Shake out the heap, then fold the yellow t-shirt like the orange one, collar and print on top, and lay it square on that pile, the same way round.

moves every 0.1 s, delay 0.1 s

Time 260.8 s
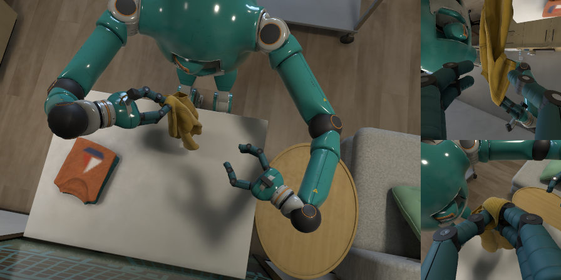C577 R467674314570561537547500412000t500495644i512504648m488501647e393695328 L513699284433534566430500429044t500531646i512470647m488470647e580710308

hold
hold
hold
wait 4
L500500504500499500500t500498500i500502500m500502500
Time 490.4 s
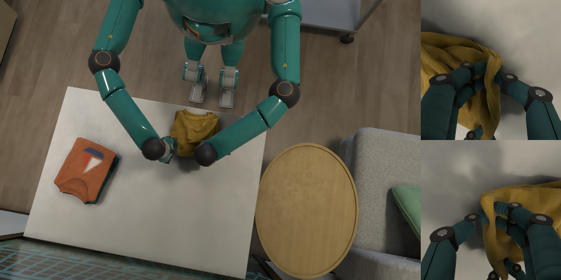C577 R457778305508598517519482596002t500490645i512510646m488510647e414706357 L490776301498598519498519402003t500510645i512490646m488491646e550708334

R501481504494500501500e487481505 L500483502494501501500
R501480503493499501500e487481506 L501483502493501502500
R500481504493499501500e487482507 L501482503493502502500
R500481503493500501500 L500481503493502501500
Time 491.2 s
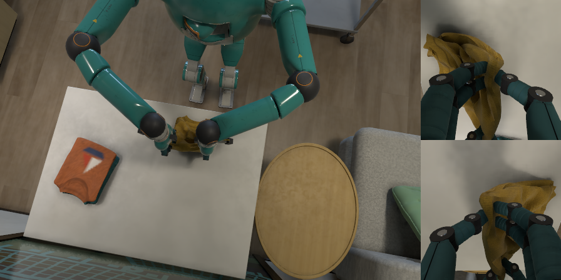C577 R458762307505600497518502598002t500490645i512510646m488509647e404691362 L491760303495600499494498400002t500510645i512490646m488491646e561696335

R500481503492500501500 L500481502493502501500
R500481502492500501500 L500482502493502501500
R500481502493499501500 L500482502493501501500
R501481502493499501500 L500482501492501502500
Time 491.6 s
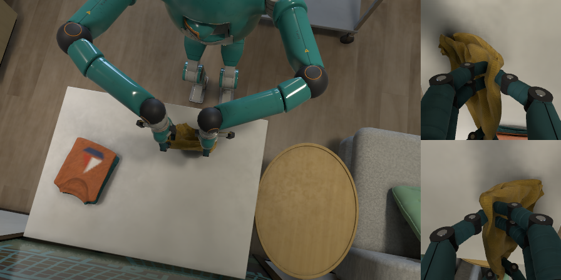C577 R458753308504599485518514597002t500490645i512510646m488509647e400685365 L491752303493599487492487401002t500510645i512490646m488491646e565691336

R501482502493500501500 L500482501492502502500
R500481502493500501500 L500482501492502501500
R500481501492500501500 L500482500493501501500
R500481500492500501500 L500482499493501501500
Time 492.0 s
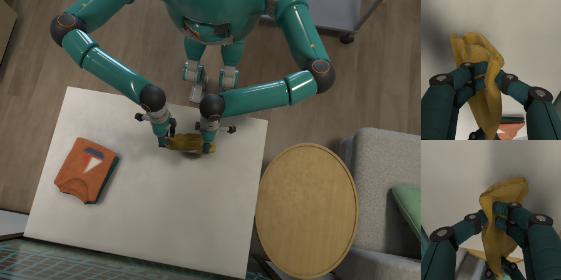C577 R458745308502597474517525595002t500490645i512510645m488509647e398681368 L491744304490597476490475404002t500510645i512491646m488491646e568686338

R500482500493499501500 L500482499493502501500
R500482499493499501500 L500482499493502501500
R500481498492500501500 L500482497492501501500
R499481498492500501500 L499482496492501501500
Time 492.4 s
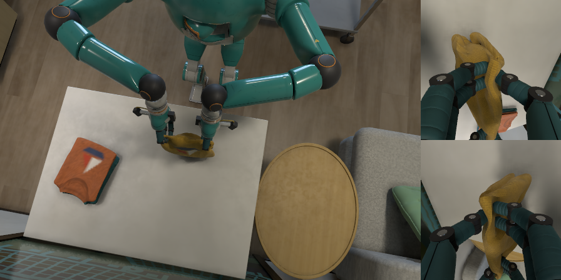C577 R458737308501593464516536592002t500490645i512509645m488509647e396676371 L491736303488593466488465407002t500510645i512491646m488491646e570683340

R499481497493500501500 L499482496492502502500
R499482496493500501500e499488507 L499482496492502502500
R499482496492500501500e500489506 L500482495493501501500
R499482496492499501500 L499483495493501501500
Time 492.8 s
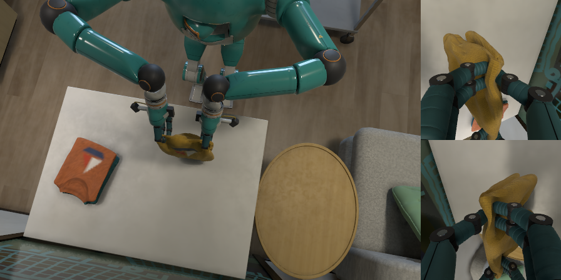C577 R457729306500588453515546587002t500490646i512509645m488509647e395672374 L491729301485588456487454412002t500510645i512491645m488491646e572679341

R499482496493499501500 L499483494493501501500e503492504
R499485496494500501500 L499486495494501501500e503492504
R500487496495500501500 L500488495495501501500
R500491497496500500500 L499491497496501501500
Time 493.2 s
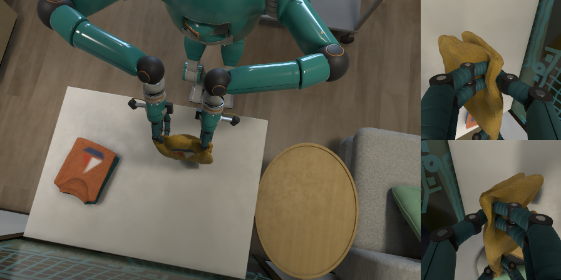C577 R457722304499583445514555583002t500490646i512509645m488509647e394670376 L490722298483584448487446417002t500511645i512491645m488492646e573676343

R500494498497500500500 L499495498497501500500
L500497499
R500499500
L500500500
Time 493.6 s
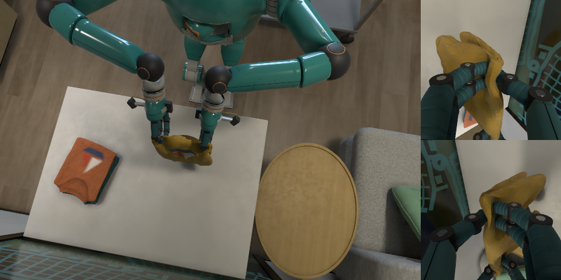C577 R457720303499582442514557581002t500490646i512509645m488509647e394669377 L490720298482582445486443419002t500511645i512491645m488492646e574675343

hold
hold
hold
hold
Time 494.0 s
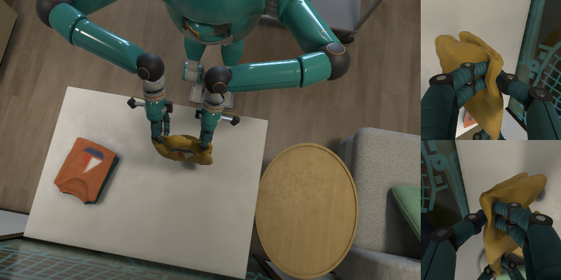C577 R457720303499582442514557581002t500490646i512509645m488509647e394669377 L490720298482582445486443419002t500511645i512491645m488492646e574675343

hold
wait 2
R500499498 L500499498
R499497496 L499497496499500501500
R499495493499500500500 L499495492
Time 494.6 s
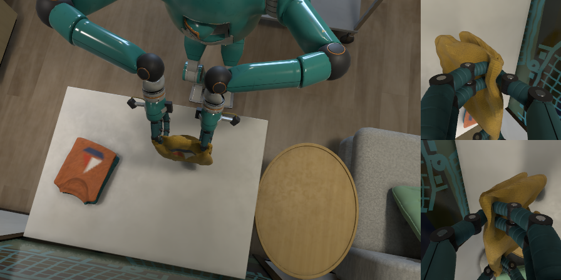C577 R457720303499582442514557581002t500490646i512509645m488509647e394669377 L490720297482582445486443419002t500511645i512491645m488492646e573675343

R498494490498500500500 L499494489499500500500
R498493488 L498494488498500500500i500522489
R497492488498500501500 L498493488
R498492488 L498492488498500500500
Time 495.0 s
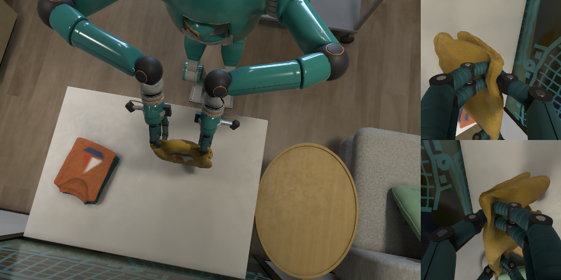C577 R456717299499581441514558580002t500490646i512509645m488509647e395669376 L489717293482581444487442420002t500511645i512491645m488492646e572675343

R498492488498500500500 L498492488498500500500
R498493488498500500500 L498493488
R498493489 L498493489498500501500
R499495491499500500500 L498495492
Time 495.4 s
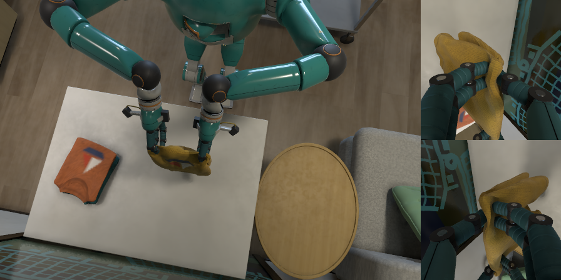C577 R455714294499579439513561579002t500490646i512509645m488509647e397669375 L489714288482580442487440421002t500511645i512491645m488492646e570675342

R499496494499500500500 L499497494
hold
L500499499
hold
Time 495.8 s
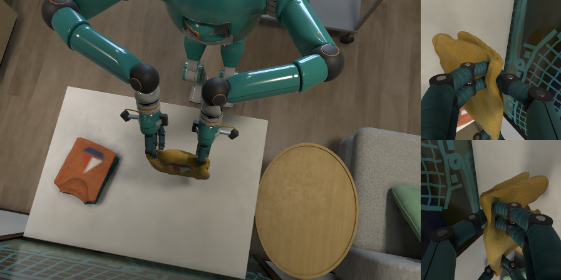C577 R455712291499579438513561578002t500490646i512509645m488509647e398669374 L488712285481579441487439422002t500511645i512491645m488492646e569675342

hold
hold
B502498499
B505494497
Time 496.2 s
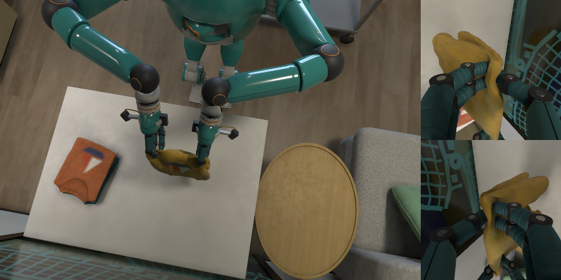C577 R455712291499579438513561578002t500490646i512509645m488509647e398669374 L488712285481579441487439422002t500511645i512491645m488492646e569675342

B508489494
B512484492
B516480489
B519475487
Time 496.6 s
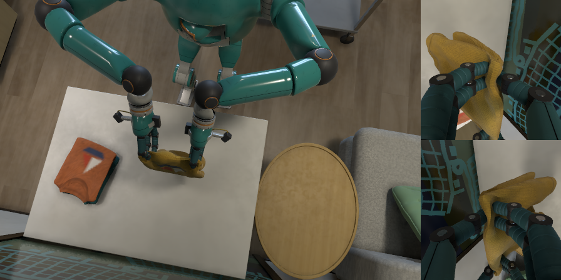C577 R448712289497579438514561578002t500490646i512509645m488509647e392669373 L481712283480579442486439422002t500511645i512491645m488492646e563675339

B522472485
B525468483
B526466482
B528464481
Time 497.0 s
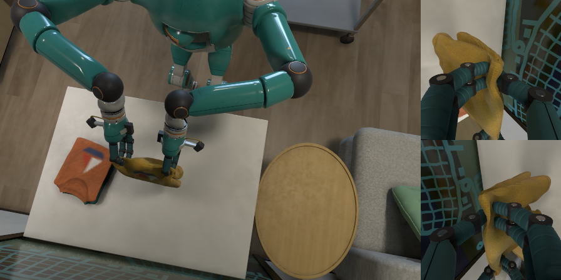C577 R428712285495579438518561577002t500490646i512509645m488509647e376669371 L461712277478579442483439423002t500511645i512491645m488492646e545675329

B529463480
B529461479
B529461480
B529462480
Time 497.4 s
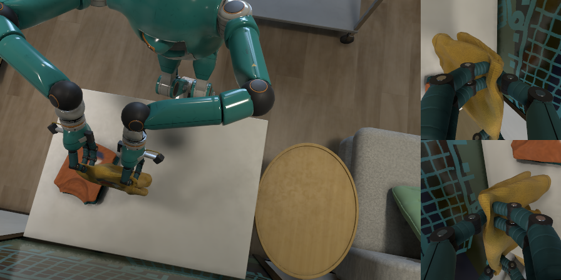C577 R401712280491579439522561576002t500490646i512509645m488509647e354669369 L433712270474579444478439424002t500511645i512491645m488492646e521675317

B528464481
B526467482
B523470484
B521472485
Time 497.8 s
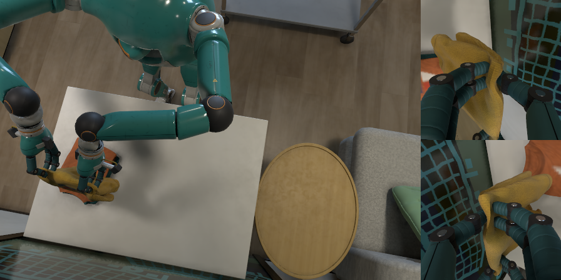C577 R374713276488579440527561575002t500490646i512509645m488509647e332669369 L405712265471579445474439425002t500511645i512491645m488492646e496675307

B519475487
B516479489
B512485492
B508490494
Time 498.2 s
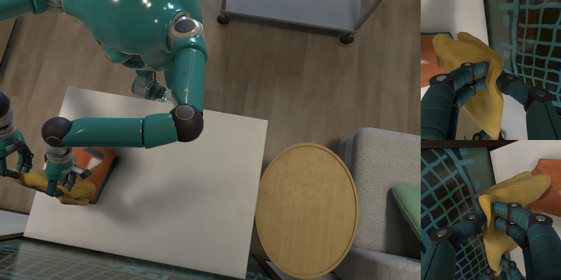C577 R355713275486579440530561573002t500490646i512509645m488509647e317669369 L386712263469579447471439426002t500511645i512491645m488492646e478675301

B504495497
hold
hold
hold
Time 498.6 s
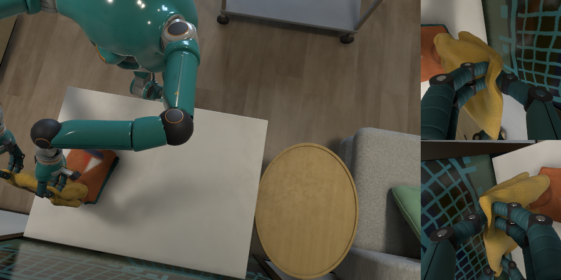C577 R350713275485579440530561573002t500490646i512509645m488509647e313669369 L381712262469579447470439427002t500511645i512491645m488492646e474675300

hold
hold
hold
hold
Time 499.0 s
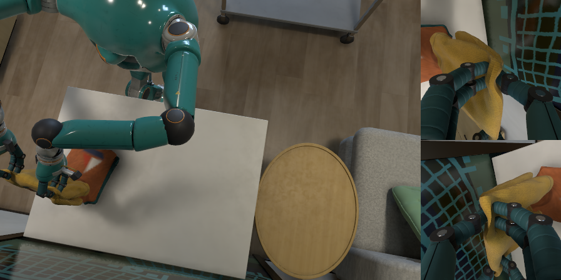C577 R351712275485579440530561573002t500490646i512509645m488509647e313669369 L382712262469579447470439427002t500511645i512491645m488492646e474675300

hold
hold
hold
hold
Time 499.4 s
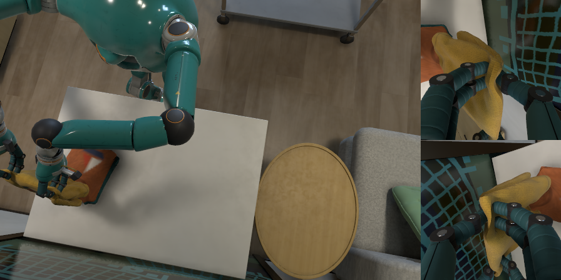C577 R351712275485579440530561573002t500490646i512509645m488509647e313669369 L382712262469579447470439427002t500511645i512491645m488492646e474675300

hold
hold
hold
hold
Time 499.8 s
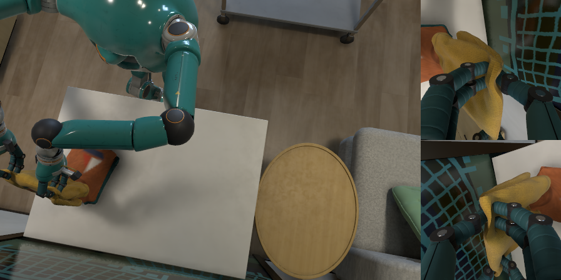C577 R351712275485579440530561573002t500490646i512509645m488509647e313669369 L382712262469579447470439427002t500511645i512491645m488492646e474675300

hold
hold
hold
hold
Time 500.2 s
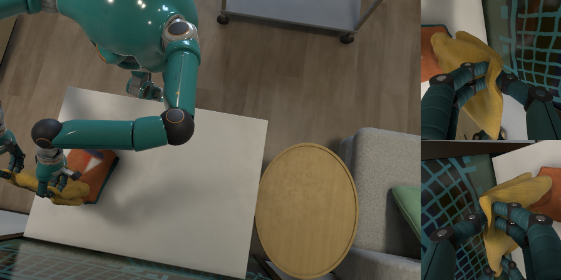C577 R351712275485579440530561573002t500490646i512509645m488509647e313669369 L381712262469579447470439427002t500511645i512491645m488492646e474675300

R499500499 L499500499
R499501497 L499501497
R498502494 L498502494
R497502492 L497502492
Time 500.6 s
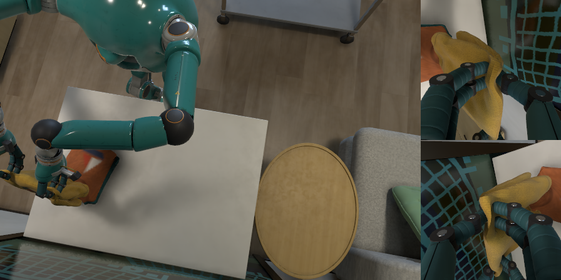C577 R350713275485579440530561573002t500490646i512509645m488509647e313669369 L381712262469579447470439427002t500511645i512491645m488492646e473675300

R496502490 L496503491
R496504489 L496504490
R496505489 L496505489
R496506490 L497506489
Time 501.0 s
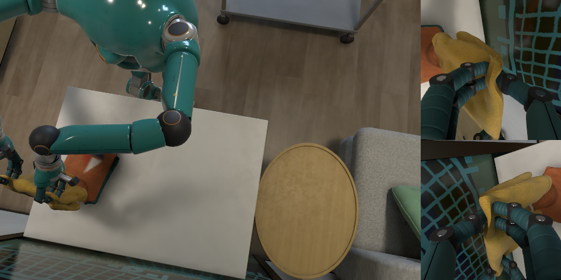C577 R349714271485579440530561573002t500490646i512509645m488509647e315671367 L380714258469579447470439427002t500511645i512491645m488492646e472677299

R497506491 L497507491499500500500
R497506493 L498507494
R498506495 L498507496
R499507497 L499507497
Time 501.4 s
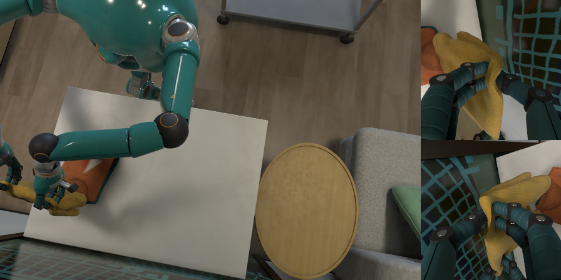C577 R348716267485579440530561573002t500490646i512509645m488509647e316673365 L378717254469578447470438427002t500511645i512491645m488492646e470679298

R499508498 L499508498
R500509499 L500509499
R500510499 L500510500500501500500
R500511500 L500510500
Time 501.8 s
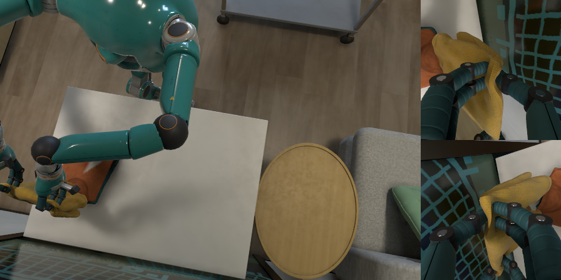C577 R347720266485579440530561573002t500490646i512509645m488509647e315674364 L378720253469578446470438427002t500511645i512491645m488492646e470680298

R499512500 L500511500
R499512499 L500511500
R500510499 L500511500
R501508500 L500509500
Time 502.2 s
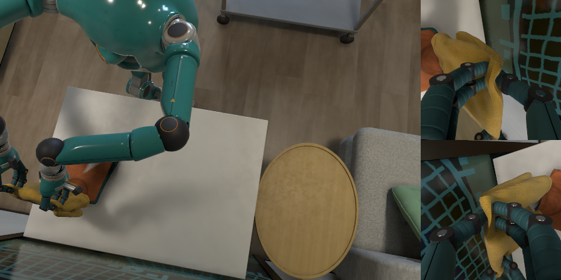C577 R347725266485579440530561573002t500490646i512509645m488509647e315677363 L378725253468578447470438427002t500511645i512491645m488492646e470683297

R500506500 L500507500
R500504500 L500504500
R500503500
R500501500
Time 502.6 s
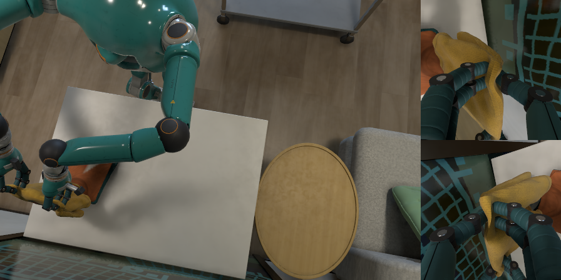C577 R347728266485579440530561573002t500490646i512509645m488509647e314678363 L378728253468578447470438427002t500511645i512491645m488492646e470684297

hold
hold
hold
hold
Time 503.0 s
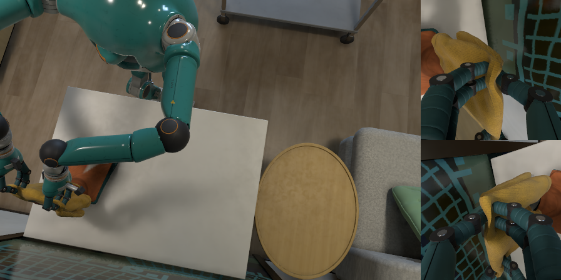C577 R347728266485579440530561573002t500490646i512509645m488509647e314678363 L378728253468578447470438427002t500511645i512491645m488492646e470684297

R499499500
hold
hold
hold
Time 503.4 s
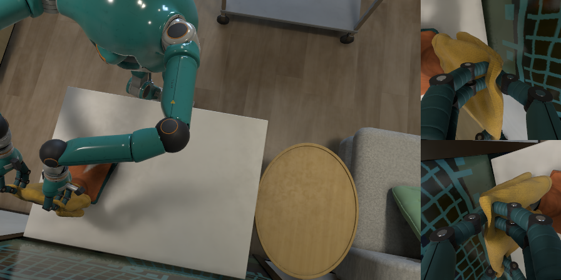C577 R347728266485579440530561573002t500490646i512509645m488509647e314678363 L378728253468578447470438427002t500511645i512491645m488492646e470684297

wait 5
R500503501 L500503500
R500506501 L500506500
R500508500 L500508501
R501509500 L500509501
R501509501 L501509501
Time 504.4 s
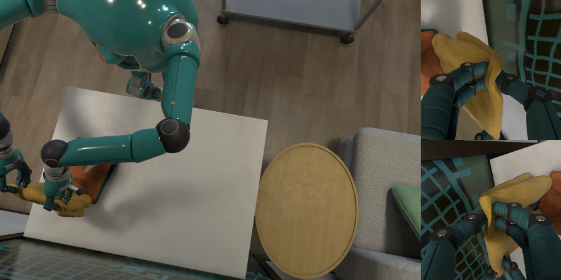C577 R347730266485579440530561573002t500490646i512509645m488509647e314679363 L378730253468578447470438427002t500511645i512491645m488492646e470685296

R500507501 L501507501
L500503500
R500501500 L500501500
hold
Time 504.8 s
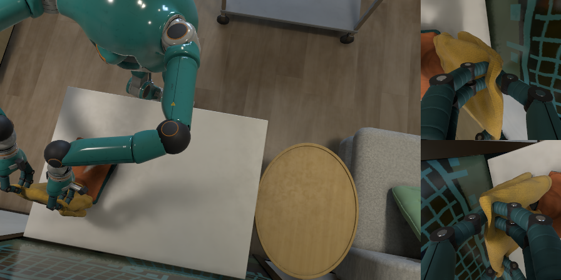C577 R347733266485579440530561573002t500490646i512509645m488509647e313680363 L378733253468578447470438427002t500511645i512491645m488492646e471686296

hold
L500500500
hold
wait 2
R499502499499500501500 L499501499
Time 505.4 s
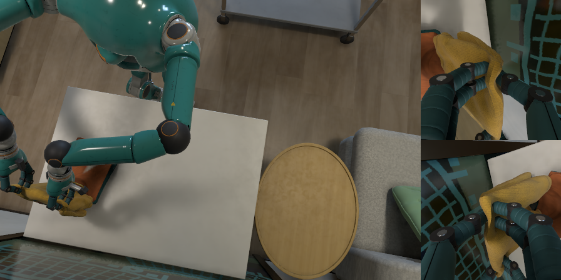C577 R347733266485579440530561573002t500490646i512509645m488509647e314680363 L378733253468578447470438427002t500511645i512491645m488492646e471686296

R499504498e502498499 L499502498
R498506496 L499504496499500500500
R498505495499500500500 L498504496
R498507496 L498504496499500501500
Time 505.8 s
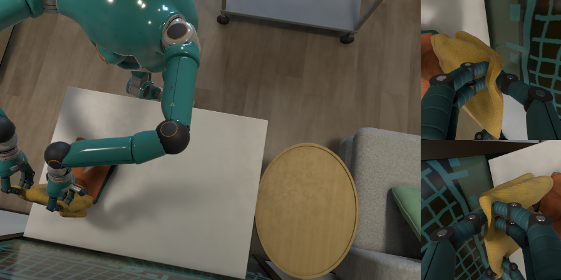C577 R347734265484578439530562573002t500490646i512509645m488509647e314680362 L378734252468578446470438428002t500511645i512491645m488492646e470687296

R499505497 L498502497
R500502499499500500500 L500501498499500500500
R500501500 L500500500
hold
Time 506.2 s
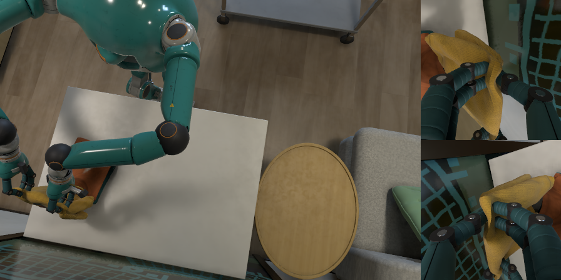C577 R346736264484577439529563572002t500490646i512509645m488509647e314681362 L377735251468577445470437428002t500511645i512491645m488492646e470688296

hold
hold
R500499500 L500500500
hold
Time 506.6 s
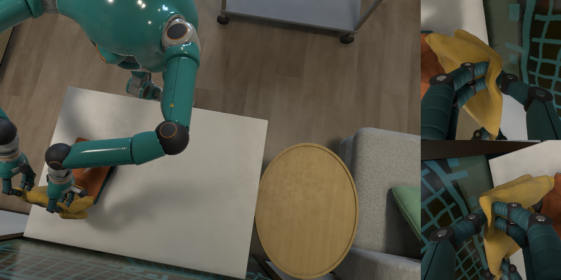C577 R346736264484577439529563572002t500490646i512509645m488509647e314681362 L377735251468577445470437428002t500511645i512491645m488492646e470688296

hold
hold
hold
hold
R500499501 L500499501
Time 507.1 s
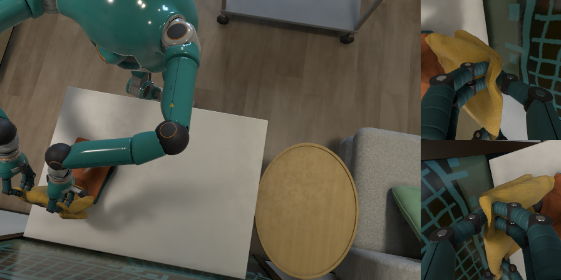C577 R346736264484577439529563572002t500490646i512509645m488509647e314681362 L377735251468577445470437428002t500511645i512491645m488492646e470688296

R501498502 L501498502
R502497503 L501496503
R502497505499501501500 L502496504499500501500e503495501
R502497506 L503496506e505495501
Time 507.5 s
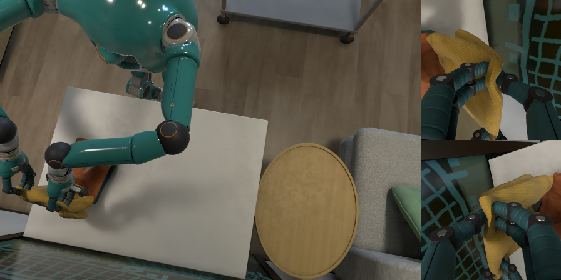C577 R347735265484577438529563572002t500490646i512509645m488509647e314681362 L378734252468577445471437428002t500511645i512491645m488492646e470687296

R503497508499500500500 L504496508499500500500e506496501
R504498509499500500500 L504497509499500500500e506496501
R504498509 L503497509
R504500509 L503500509499500500500
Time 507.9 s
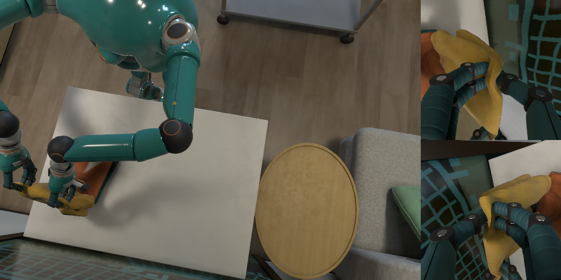C577 R348734268483576437529565570002t500490646i512509645m488509647e313679364 L379732256467576444471435429002t500511645i512491645m488492646e472685296

R504499509499500500500 L504499509
R504500510 L504499509
R504500510 L504500510499500500500
R504500509499500501500 L504501510
